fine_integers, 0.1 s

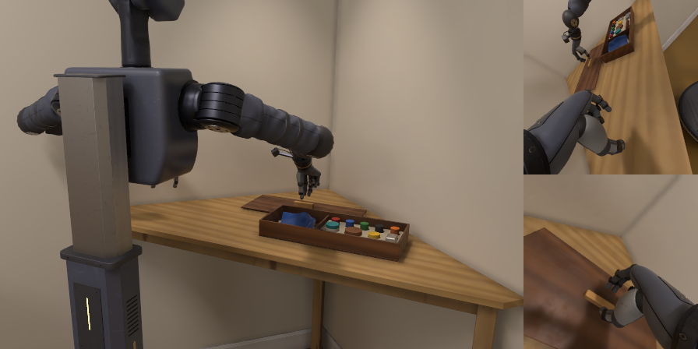R 710 -235 68, -1 0 -100, 100 -5 -1, 36, tips 15 22 124, 24 73 125, 6 73 125, -10 40 65, -21 39 59. L 414 193 129, 0 0 -100, -46 89 1, 40, tips 15 -9 125, 15 -84 125, 7 -43 74, -10 -40 66, -21 -39 60. Base. Camera -895 -743 550, 89 38 -24, 40 -92 1
70997,-23477,6811,-22696,-21681,86,3574,1528,2210,12405,2353,7269,12500,585,7299,12482,-981,4022,6525,-2131,3871,5874,41442,19278,12875,7518,-30487,-76,3976,1498,-899,12488,1501,-8437,12529,653,-4312,7390,-979,-4012,6597,-2107,-3888,5953,0,0,0

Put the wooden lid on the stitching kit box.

70936,-23399,6559,-22732,-21614,93,4015,1527,1893,12440,2351,7397,12520,587,7395,12524,-987,4016,6645,-2114,3861,6010,41425,19257,12872,7519,-30487,-72,3945,1503,-901,12492,1517,-8408,12531,653,-4314,7401,-988,-4021,6558,-2076,-3885,5945,1,0,2
